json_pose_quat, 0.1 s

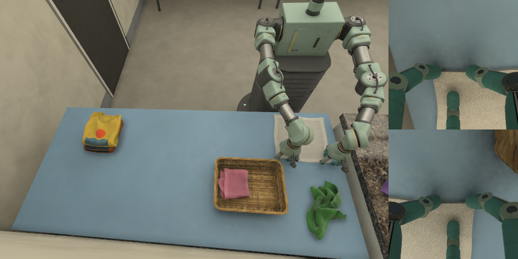R 660 -112 821, 0 0 -100, -53 -85 0, 37, tips 0 -26 146, 23 13 146, -23 13 146. L 668 99 822, 0 0 -100, 49 -87 0, 37, tips 0 27 146, 23 -13 147, -23 -14 147. Base. Camera 1094 -461 1835, -49 -10 -87, -8 99 -7
{"right": {"position": [0.660, -0.112, 0.821], "rotation": [0.002, 0.962, -0.273, 0.001], "gripper": 0.037, "thumb": [0.000, -0.026, 0.146], "index": [0.023, 0.013, 0.146], "middle": [-0.023, 0.013, 0.146]}, "left": {"position": [0.668, 0.099, 0.822], "rotation": [0.001, 0.967, 0.255, 0.000], "gripper": 0.037, "thumb": [0.000, 0.027, 0.146], "index": [0.023, -0.013, 0.147], "middle": [-0.023, -0.014, 0.147]}, "base": [0.000, 0.000, 0.000]}

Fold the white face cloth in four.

{"right": {"gripper": 0.038, "thumb": [0.000, -0.027, 0.146], "index": [0.024, 0.013, 0.146]}, "left": {"position": [0.667, 0.098, 0.823], "gripper": 0.038, "thumb": [0.000, 0.026, 0.147], "middle": [-0.023, -0.013, 0.147]}}
